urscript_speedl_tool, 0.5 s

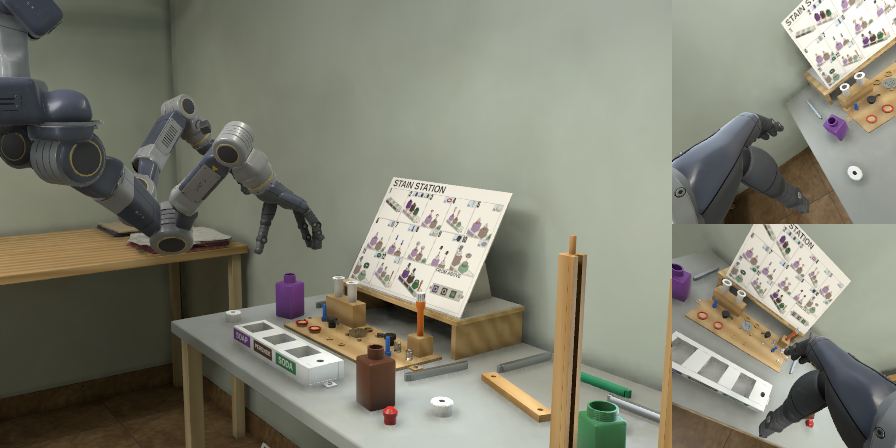R -102 291 1454, 0 100 0, 85 0 52, 96, tips 15 -12 123, 21 106 124, 4 106 125, -13 107 122, -28 104 102. L -283 236 1886, 0 100 0, -85 0 -52, 96, tips 15 12 123, 21 -106 124, 4 -106 125, -13 -107 122, -28 -104 102. Base. Camera 564, 0 17 99, 100 0 0

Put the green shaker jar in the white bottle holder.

speedl(in_tool([-0.001, 0.000, 0.000, 0.00, 0.00, 0.00]), a=5) # right
rq_move(0) # right
set_thumb([0.000, 0.000, 0.000]) # right
set_index([0.000, 0.000, 0.000]) # right
set_middle([0.000, 0.000, 0.000]) # right
set_ring([0.000, 0.000, 0.000]) # right
set_little([0.000, 0.000, 0.000]) # right
speedl(in_tool([0.001, 0.000, 0.000, 0.00, 0.00, 0.00]), a=5) # left
rq_move(0) # left
set_thumb([0.000, 0.000, 0.000]) # left
set_index([0.000, 0.000, 0.000]) # left
set_middle([0.000, 0.000, 0.000]) # left
set_ring([0.000, 0.000, 0.000]) # left
set_little([0.000, 0.000, 0.000]) # left
set_base([0.038, -0.285, 0.463])
